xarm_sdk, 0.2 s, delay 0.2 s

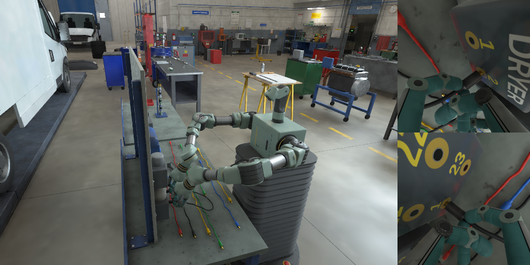R 647 -17 105, 49 0 -87, -87 -1 -49, 17, tips 0 28 103, 10 5 135, -9 5 135. L 649 89 118, 48 -30 -82, 88 17 45, 18, tips 0 -28 102, 10 -5 135, -10 -5 136. Base. Camera 821 1081 973, -27 -87 -42, -96 29 1
right.set_servo_cartesian([646.9, -16.8, 104.7, -150.9, -0.4, -89.7])
right.set_gripper_position(100)
right.move_thumb(0.0, 28.4, 102.7)
right.move_index(9.6, 5.1, 134.5)
right.move_middle(-8.6, 5.0, 134.7)
left.set_servo_cartesian([649.1, 89.4, 117.5, 151.3, 20.4, 90.1])
left.set_gripper_position(106)
left.move_thumb(0.0, -28.3, 102.2)
left.move_index(9.8, -5.3, 135.0)
left.move_middle(-9.8, -5.5, 135.6)
base.move(0.0, 0.0, 0.0)

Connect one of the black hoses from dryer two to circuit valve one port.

right.set_servo_cartesian([664.8, -19.1, 112.1, -149.8, -0.4, -89.8])
right.set_gripper_position(34)
right.move_index(-9.3, -3.3, 119.5)
right.move_middle(10.1, -3.3, 119.7)
left.set_servo_cartesian([665.4, 93.0, 125.4, 150.3, 20.3, 90.2])
left.set_gripper_position(31)
left.move_thumb(0.0, -28.2, 102.3)
left.move_index(-8.2, 2.6, 120.9)
left.move_middle(8.2, 3.9, 120.7)
base.move(-0.4, 0.0, 0.0)
